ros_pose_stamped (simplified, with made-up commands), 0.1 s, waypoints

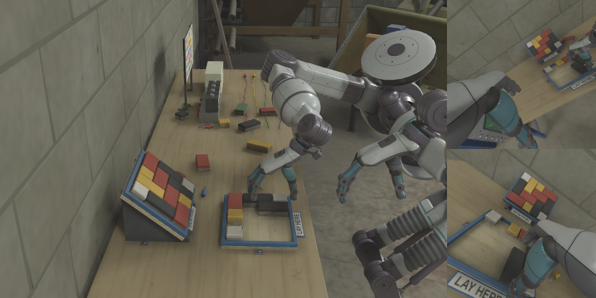R 608 278 80, 0 0 -100, 100 -5 0, 107, tips 21 -6 153, 30 122 154, 6 122 154. L 414 624 290, 0 0 -100, -100 0 0, 119, tips 21 14 152, 30 -130 154, 6 -130 154. Base. Camera 792 1681 914, -1 -90 -43, -100 1 0
right_pose: {position: {x: 0.6082, y: 0.2776, z: 0.0800}, orientation: {x: 0.725, y: 0.688, z: 0.002, w: 0.001}}
right_gripper: {position: 0.1070}
right_thumb: {thumb_x: 0.0213, thumb_y: -0.0057, thumb_z: 0.1530}
right_index: {index_x: 0.0297, index_y: 0.1216, index_z: 0.1544}
right_middle: {middle_x: 0.0057, middle_y: 0.1219, middle_z: 0.1543}
left_pose: {position: {x: 0.4143, y: 0.6243, z: 0.2900}, orientation: {x: 0.707, y: -0.707, z: 0.000, w: 0.000}}
left_gripper: {position: 0.1190}
left_thumb: {thumb_x: 0.0214, thumb_y: 0.0135, thumb_z: 0.1519}
left_index: {index_x: 0.0299, index_y: -0.1296, index_z: 0.1536}
left_middle: {middle_x: 0.0057, middle_y: -0.1301, middle_z: 0.1545}
base: {forward: 0.0000, left: 0.0000, turn_left: 0.000}

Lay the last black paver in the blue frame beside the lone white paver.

right_pose: {position: {x: 0.6092, y: 0.2532, z: 0.0810}, orientation: {x: 0.724, y: 0.690, z: 0.002, w: -0.001}}
right_gripper: {position: 0.0919}
right_thumb: {thumb_x: 0.0213, thumb_y: 0.0033, thumb_z: 0.1530}
right_index: {index_x: 0.0297, index_y: 0.1126, index_z: 0.1544}
right_middle: {middle_x: 0.0057, middle_y: 0.1129, middle_z: 0.1543}
left_pose: {position: {x: 0.4142, y: 0.6239, z: 0.2905}, orientation: {x: 0.707, y: -0.707, z: 0.000, w: 0.000}}
base: {forward: 0.0001, left: 0.0003, turn_left: 0.001}
